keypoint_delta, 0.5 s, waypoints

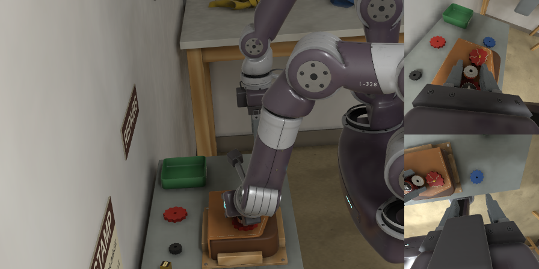R 68 695 1354, -1 100 0, 0 0 100, 64. L 12 776 1198, -15 58 80, 98 0 18, 40. Base. Camera 857, -4 45 89, 100 9 0

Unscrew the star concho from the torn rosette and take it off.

R500500500 L500501500481499496519499503 B500500500
